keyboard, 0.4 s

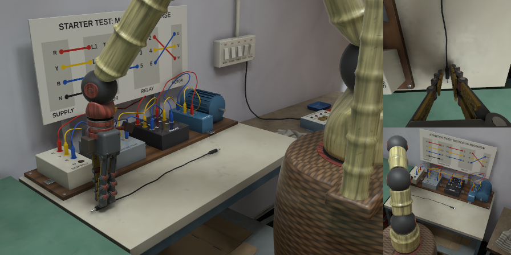R -226 527 911, -4 100 -5, 74 0 -67, 20. Base. Camera 561, 0 35 93, 100 1 0

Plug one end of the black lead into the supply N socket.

> f13
